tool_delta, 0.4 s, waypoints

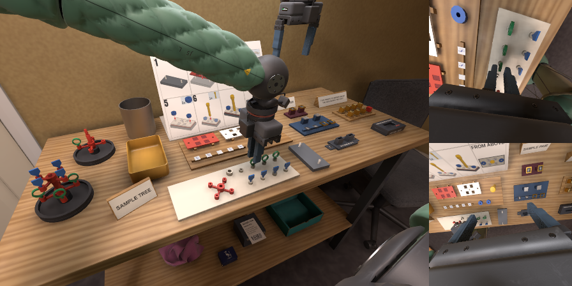R 225 124 623, 0 100 0, 88 0 48, 110. L 106 338 411, 0 100 0, 41 0 -91, 16. Camera 391, 0 58 81, 100 0 0

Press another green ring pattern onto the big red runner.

R500500500500500500500 L500499515500500501500
